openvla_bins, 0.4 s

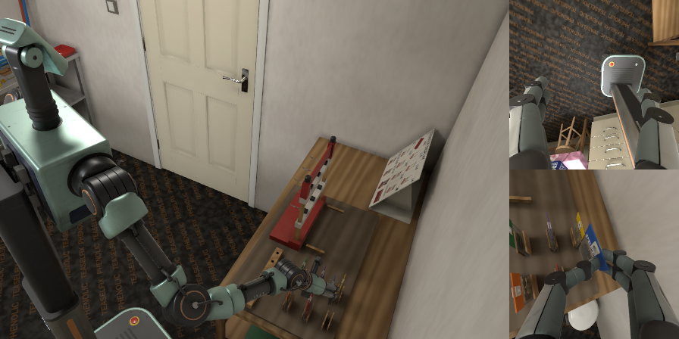R 240 391 1279, 61 39 69, 70 14 -70, 0, tips 0 1 141, 12 16 146, -12 16 147. L -585 91 1580, -8 72 68, 66 55 -51, 126, tips 0 75 145, 12 -74 147, -12 -74 147. Base. Camera 1329, 5 -75 -66

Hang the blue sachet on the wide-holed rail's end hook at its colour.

100 64 160 145 128 116 1 128 128 128 128 128 128 128 128 128 128 128 128 128 128 128 255 128 128 128 128 128 128 128 128 128 128 128 128
